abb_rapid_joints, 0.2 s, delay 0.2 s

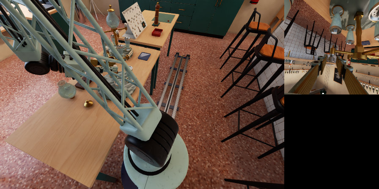R joints 9 35 128 -51 79 -14, 388 -318 284, -65 -67 -36, 71 -70 0, 39. Torso joints 54. Base. Camera 9 140 727, 24 -58 -78, -93 -38 0
MoveAbsJ [9.1,34.6,128.4,-50.8,79.5,-14.1], vmax, fine, tool0;
g_MoveTo 39.3;
Set_torso [54.1];
Set_base [0.0,0.0,0.0];

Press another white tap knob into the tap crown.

MoveAbsJ [9.1,32.4,127.6,-50.2,81.1,-16.4], vmax, fine, tool0;
Set_base [0.0,-0.1,0.0];
